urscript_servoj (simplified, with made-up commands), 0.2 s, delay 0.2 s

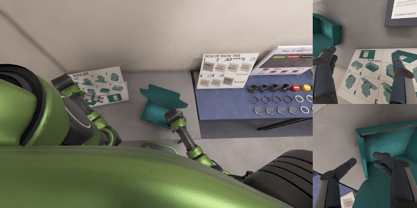R joints -40 -11 98 -26 -99 -40, 358 -48 100, 23 20 -95, 10 97 23, 39, tips 0 -29 145, 12 27 147, -12 27 146. L joints 55 0 111 -9 -97 -136, 318 503 242, 13 -39 -91, -13 91 -40, 126, tips 0 76 146, 12 -74 146, -12 -74 147. Torso joints 821. Base. Camera 88 15 1002, 37 9 -92, 24 -97 0
right: servoj([-0.7027, -0.1968, 1.7067, -0.4551, -1.7321, -0.6916])
right: rq_move(177)
right: set_thumb([0.000, -0.029, 0.145])
right: set_index([0.012, 0.027, 0.147])
right: set_middle([-0.012, 0.027, 0.146])
left: servoj([0.9526, 0.0041, 1.9323, -0.1541, -1.6863, -2.3733])
left: rq_move(0)
left: set_thumb([0.000, 0.076, 0.146])
left: set_index([0.012, -0.074, 0.146])
left: set_middle([-0.012, -0.074, 0.147])
set_torso([0.821])
set_base([0.000, 0.000, 0.0000])

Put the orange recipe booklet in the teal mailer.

right: servoj([-0.6934, -0.2316, 1.7603, -0.4406, -1.7006, -0.6778])
right: rq_move(175)
right: set_index([0.012, 0.028, 0.147])
left: servoj([1.2137, 0.0684, 1.7626, -0.1479, -1.4105, -2.5596])
left: set_thumb([0.000, 0.075, 0.145])
left: set_middle([-0.012, -0.074, 0.146])
set_base([0.000, 0.000, 0.0002])
